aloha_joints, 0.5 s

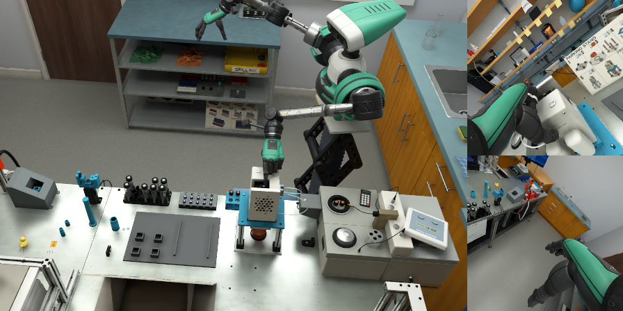R joints 104 40 -68 78 -109 93 -145, 574 -207 502, 0 0 -100, 100 0 0, 96, tips 15 -12 123, 21 106 124, 4 106 125, -13 107 122, -28 104 102. L joints -21 127 11 113 65 -90 120, 429 495 336, 6 33 -94, -16 -93 -33, 46, tips 15 -5 125, 15 -88 126, 6 -45 63, -10 -43 56, -22 -41 51. Torso joints 428. Base. Camera 705 1531 1468, -11 -71 -70, -99 11 4
[-0.373, 2.211, 0.189, 1.968, 1.139, -1.565, 2.097, 0.48, 0.015, -0.005, 0.125, 0.015, -0.088, 0.126, 0.006, -0.045, 0.063, -0.010, -0.043, 0.056, -0.022, -0.041, 0.051, 1.807, 0.691, -1.179, 1.367, -1.902, 1.619, -2.535, 1.00, 0.015, -0.012, 0.123, 0.021, 0.106, 0.124, 0.004, 0.106, 0.125, -0.013, 0.107, 0.122, -0.028, 0.104, 0.102, 0.428, 0.000, 0.000, 0.000]

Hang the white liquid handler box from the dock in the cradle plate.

[-0.204, 2.210, 0.180, 1.980, 1.191, -1.612, 1.951, 0.54, 0.015, 0.000, 0.125, 0.015, -0.092, 0.126, 0.006, -0.044, 0.069, -0.010, -0.042, 0.061, -0.021, -0.040, 0.056, 1.807, 0.691, -1.179, 1.369, -1.902, 1.620, -2.534, 1.00, 0.015, -0.012, 0.123, 0.021, 0.106, 0.124, 0.004, 0.106, 0.125, -0.013, 0.107, 0.122, -0.028, 0.104, 0.102, 0.429, 0.000, 0.000, 0.000]
